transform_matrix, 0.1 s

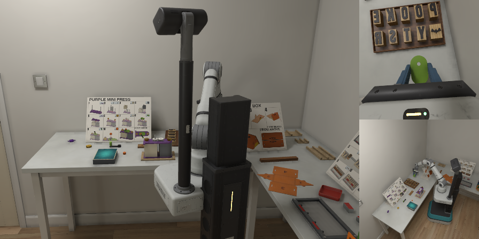R 609 -259 81, 17 36 -92, 92 -40 2, 43. Base. Camera -1053 567 711, 88 -36 -30, -37 -93 1
matrix: 0.358 0.917 0.173 0.609 0.845 -0.397 0.358 -0.259 0.397 0.018 -0.917 0.081; gripper: 0.043
base: 0.000 0.000 0.000

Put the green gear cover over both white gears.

matrix: 0.346 0.924 0.163 0.582 0.845 -0.383 0.373 -0.201 0.407 0.009 -0.913 0.098; gripper: 0.034
